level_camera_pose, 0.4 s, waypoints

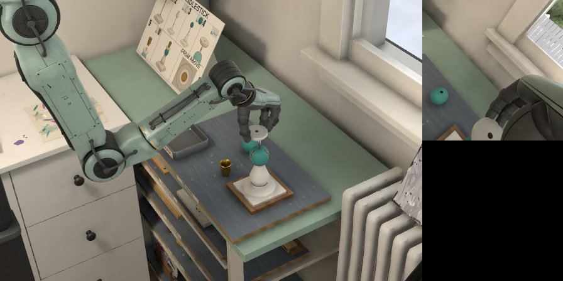R 69 1121 1472, 0 100 0, 70 0 72, 50, tips 20 20 149, 31 90 150, 8 90 150, -13 49 71. Camera 1356, -3 62 79, 100 5 0
R517780618500600500570500572050t500500500i500500500m500500500r500500500

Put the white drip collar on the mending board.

R504781633500600500566500575035t501512498i499494499m500494499r500502497
